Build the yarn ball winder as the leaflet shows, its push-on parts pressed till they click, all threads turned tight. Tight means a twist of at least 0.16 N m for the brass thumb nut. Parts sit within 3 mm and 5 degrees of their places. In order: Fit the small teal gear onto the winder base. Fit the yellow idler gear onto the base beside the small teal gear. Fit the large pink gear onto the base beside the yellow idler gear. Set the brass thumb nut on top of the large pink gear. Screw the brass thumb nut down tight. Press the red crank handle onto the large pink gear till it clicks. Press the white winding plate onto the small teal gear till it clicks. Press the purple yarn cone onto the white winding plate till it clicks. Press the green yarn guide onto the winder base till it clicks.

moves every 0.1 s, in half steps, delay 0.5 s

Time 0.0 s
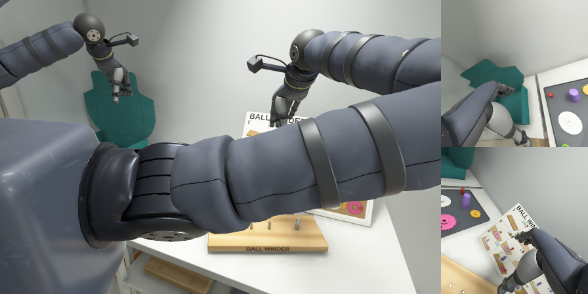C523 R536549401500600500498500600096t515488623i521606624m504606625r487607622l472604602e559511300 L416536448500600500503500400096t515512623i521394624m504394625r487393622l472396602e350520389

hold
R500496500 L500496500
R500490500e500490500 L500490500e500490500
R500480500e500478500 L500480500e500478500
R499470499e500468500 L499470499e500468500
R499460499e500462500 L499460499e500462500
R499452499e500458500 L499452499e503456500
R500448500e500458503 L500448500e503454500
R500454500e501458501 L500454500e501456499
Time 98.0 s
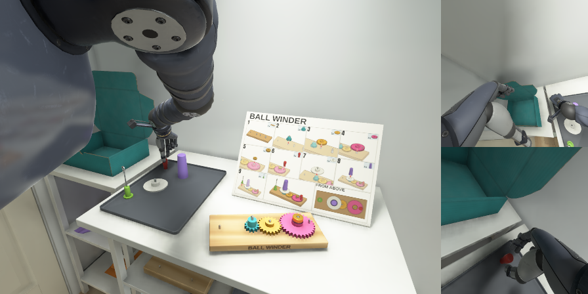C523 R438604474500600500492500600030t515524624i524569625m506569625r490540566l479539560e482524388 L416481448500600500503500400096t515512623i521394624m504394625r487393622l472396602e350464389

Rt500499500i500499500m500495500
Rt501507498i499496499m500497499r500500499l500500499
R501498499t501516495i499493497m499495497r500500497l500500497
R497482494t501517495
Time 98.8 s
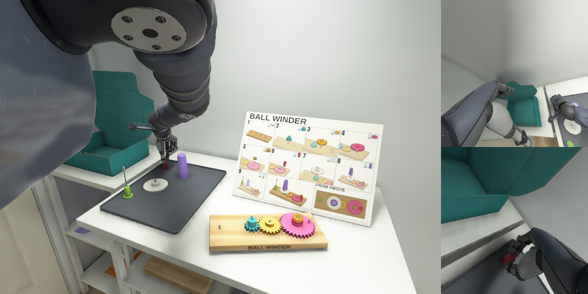C523 R438606474500600500492500600015t515530624i524560625m506560625r490540565l479539558e480525387 L416481448500600500503500400096t515512623i521394624m504394625r487393622l472396602e350464389

R534436428500508500500t502519494i498489496m500491496r500500497l500500498
R551446426497508500500t502520493i498488496m500490496l500501498
R562458426497510500500r500501498l500501498e592482472
R572468428497510500500e591482465
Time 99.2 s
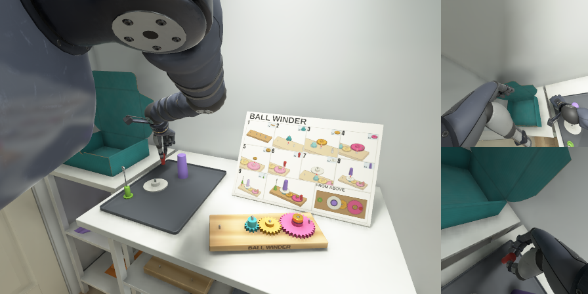C523 R437594468500600501494499600014t515532624i524561626m506560625r490540561l479540555e494522388 L416481448500600500503500400096t515512623i521394624m504394625r487393622l472396602e350464389

R578474431497510500500r499501498l500501499e587484458
R581482431497510500500e584484452
R583486434500510500500e581482447
R585490435499508499500r500502499l500501499
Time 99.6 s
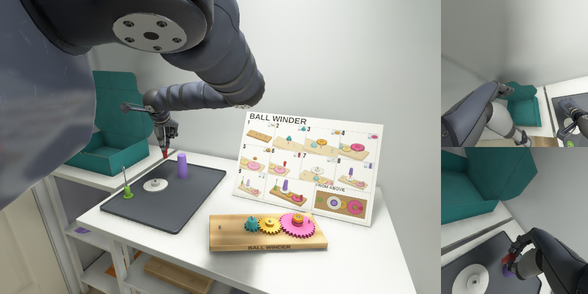C523 R446583454500600501500499600014t515532624i524561626m507560625r491540559l479540553e510519385 L416481448500600500502500400096t515512623i521394624m504394625r487393622l472396602e350464389

R586494437497508500500
R589498440499510501500
R590498441500510500500
R589500443499508499500
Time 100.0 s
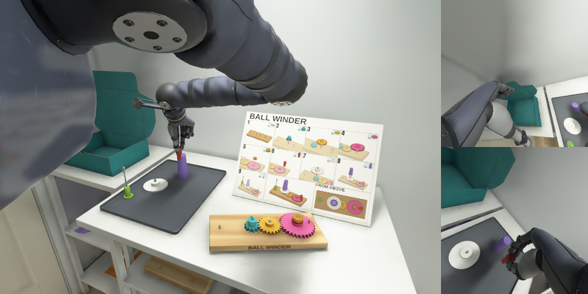C523 R465577437500600501509499600014t515532624i524561626m507560625r490541557l478541551e534515373 L416481448500600500502500400096t515512623i521394624m504394625r487393622l472396602e350464389

R589502443499508499500
R589506443500508500500
R590506444499508501500
R591508446497508500500
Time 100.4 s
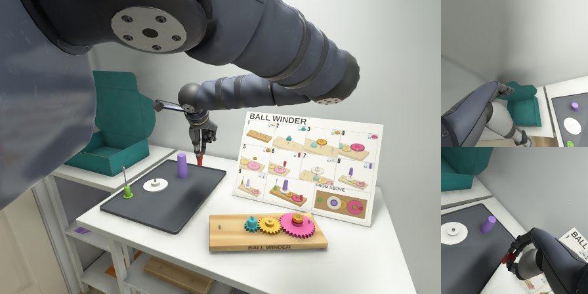C523 R485576423500600501516499599014t515532624i524561626m507560625r490543556l478542551e549510358 L416481448500600500502500400096t515512623i521394624m504394625r487393622l472396602e350464389

R590510447499510499500
R590512447500510500500
R591512448500508500500
R591514448500508500500
